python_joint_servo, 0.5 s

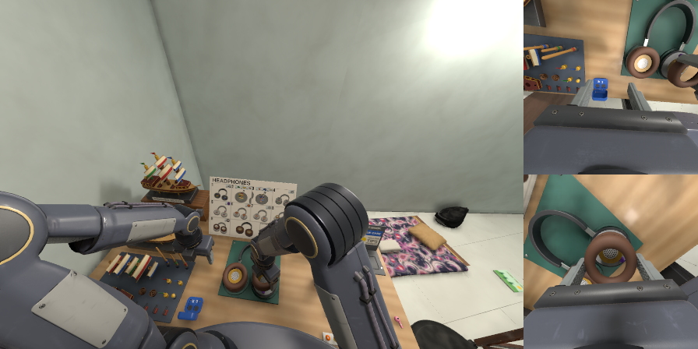R joints -54 54 -19 113 0 27 86, 330 34 94, 0 -1 -100, -71 -70 0, 89. L joints 1 8 -4 130 -28 43 16, 317 257 198, 0 0 -100, 0 -100 0, 63. Torso joints 583. Base. Camera 57 13 808, 77 9 -63, 12 -99 0
right.servo_j([-0.948, 0.950, -0.329, 1.978, 0.006, 0.479, 1.508])
right.gripper.move(0.089)
left.servo_j([0.015, 0.144, -0.076, 2.270, -0.497, 0.758, 0.282])
left.gripper.move(0.063)
torso.move(0.583)
base.move(0.000, 0.000, 0.000)

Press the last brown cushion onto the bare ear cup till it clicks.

right.servo_j([-0.927, 0.981, -0.317, 1.980, 0.008, 0.440, 1.494])
right.gripper.move(0.088)
left.servo_j([0.015, 0.143, -0.076, 2.271, -0.497, 0.757, 0.282])
